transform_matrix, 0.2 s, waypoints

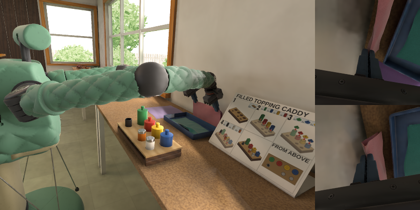R 1026 -384 916, 50 0 -87, -87 -1 -50, 2. L 1024 -186 916, 50 0 -87, -87 0 -50, 2. Base. Camera 216 -1124 1235, 46 84 -29, 89 -46 5
right matrix: 0.005 -0.868 0.496 1.026 -1.000 -0.007 -0.001 -0.384 0.004 -0.496 -0.869 0.916; gripper: 0.002
left matrix: -0.001 -0.867 0.498 1.024 -1.000 0.003 0.004 -0.186 -0.005 -0.498 -0.867 0.916; gripper: 0.002
base: 0.000 0.000 0.000

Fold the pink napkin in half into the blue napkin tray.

right matrix: 0.007 -0.869 0.496 1.010 -1.000 -0.007 0.001 -0.384 0.003 -0.496 -0.869 0.912; gripper: 0.000
left matrix: -0.001 -0.868 0.497 1.009 -1.000 0.003 0.004 -0.185 -0.005 -0.497 -0.868 0.912; gripper: 0.000
